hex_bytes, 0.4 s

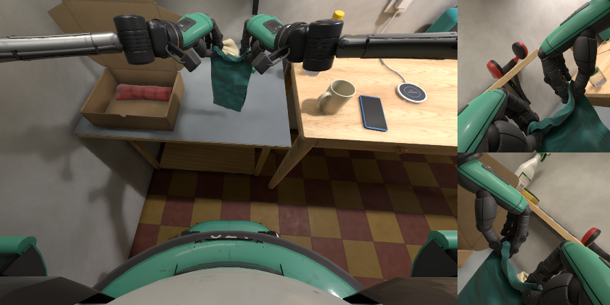R 44 294 447, -27 86 43, -45 -51 73, 0, tips 15 36 125, 20 50 126, 5 49 126, -12 47 122, -28 49 109. L -38 296 456, 31 86 41, -51 51 -69, 0, tips 17 -45 122, 22 -58 125, 4 -55 124, -13 -52 122, -28 -54 109. Base. Head 0 55. Camera 543, 0 89 46, 100 0 0

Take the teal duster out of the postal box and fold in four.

74395B8138637EF816FF38008008008008008008008008008008008008008008007216BF8137988127FEFFF800800800800800800800800800800800800800800800800800800800800
